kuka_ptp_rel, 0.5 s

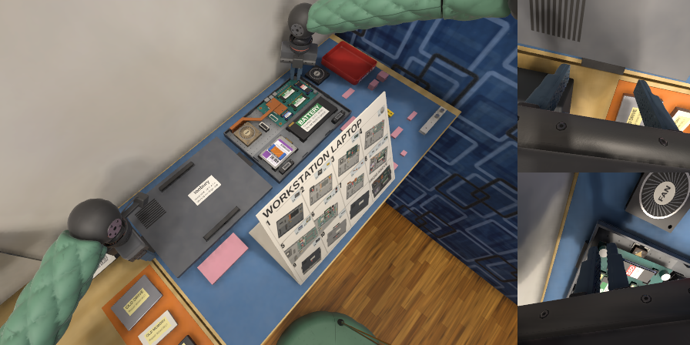R joints 90 58 -118 77 97 -61 70, 831 -595 41, 2 1 -100, -80 -60 -2, 10. L joints 60 38 -76 104 66 -90 -27, 730 115 68, 0 0 -100, -100 0 0, 80. Torso joints 799. Base. Camera 401 -6 793, 31 -29 -90, -71 -70 -2

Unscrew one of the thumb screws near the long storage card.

R: PTP_REL {A1 -0.16, A2 0.30, A3 0.41, A4 0.35, A5 -0.48, A6 0.23, A7 4.82}
R: GRIP(24.9)
L: PTP_REL {A1 0.01, A2 0.01, A3 0.00, A4 0.08, A5 -0.01, A6 -0.03, A7 0.06}
